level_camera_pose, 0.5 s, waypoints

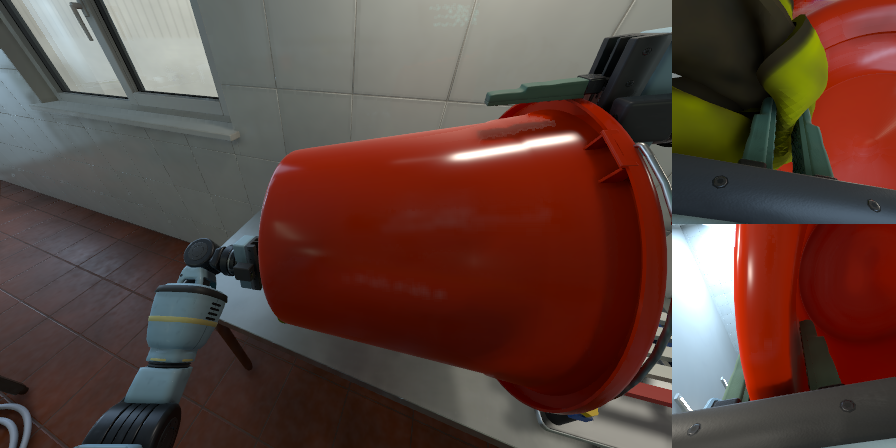R 172 67 259, -93 16 32, 15 99 -5, 27. L -90 379 307, 98 -4 -18, 1 -96 27, 14. Base. Head 0 40. Camera 614, 0 64 77, 100 0 0
R543517315407516532515599495027 L478595327598496482501404527014 B500500500 E500500

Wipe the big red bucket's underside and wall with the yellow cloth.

R542516315406511533510599497000 L477593323598495481500404527008
